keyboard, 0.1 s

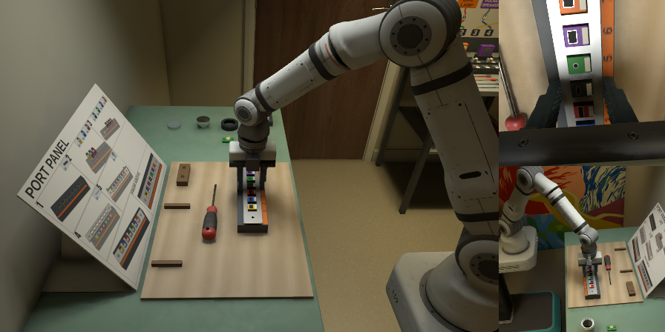R 23 618 738, 1 100 0, 100 -1 3, 44. Base. Camera 674, 2 60 80, 100 -3 0

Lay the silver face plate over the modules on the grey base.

> f2 w1 x10
